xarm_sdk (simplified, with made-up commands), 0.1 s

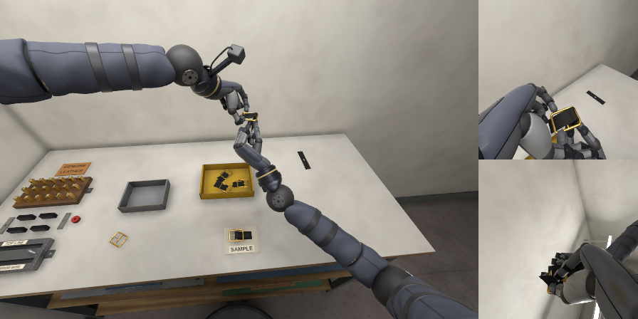R 576 -35 305, 81 -16 56, 9 99 15, 0, tips 14 38 125, 17 51 125, 7 45 65, -10 42 58, -22 41 53. L 589 -19 319, -12 -45 -89, -97 24 1, 21, tips 17 -22 107, 17 -70 108, 6 -45 63, -10 -43 57, -22 -42 51. Base. Head 0 46. Camera 131 -1 620, 69 0 -72, 0 -100 0
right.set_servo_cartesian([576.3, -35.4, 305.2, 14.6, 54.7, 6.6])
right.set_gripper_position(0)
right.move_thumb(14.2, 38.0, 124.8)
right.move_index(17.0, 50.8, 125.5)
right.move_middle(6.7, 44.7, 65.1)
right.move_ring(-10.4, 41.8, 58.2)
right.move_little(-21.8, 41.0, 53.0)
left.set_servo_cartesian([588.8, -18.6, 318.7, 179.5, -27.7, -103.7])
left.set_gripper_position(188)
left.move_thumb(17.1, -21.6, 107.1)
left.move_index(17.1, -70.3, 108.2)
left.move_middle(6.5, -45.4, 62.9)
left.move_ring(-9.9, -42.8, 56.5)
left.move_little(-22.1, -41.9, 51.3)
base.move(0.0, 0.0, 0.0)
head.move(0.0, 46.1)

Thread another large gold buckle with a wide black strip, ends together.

right.set_servo_cartesian([576.5, -32.3, 305.8, 23.6, 53.2, 13.9])
right.set_gripper_position(5)
right.move_thumb(15.5, 47.8, 121.7)
right.move_index(18.1, 43.1, 122.8)
right.move_ring(-10.6, 42.0, 57.9)
right.move_little(-21.1, 40.6, 53.3)
left.set_servo_cartesian([588.6, -18.2, 318.9, 179.6, -27.8, -103.7])
left.set_gripper_position(53)
left.move_thumb(17.7, -28.2, 104.3)
left.move_index(18.3, -60.9, 104.7)
left.move_middle(6.5, -45.4, 62.8)
left.move_ring(-9.9, -42.8, 56.8)
left.move_little(-21.6, -41.6, 51.6)
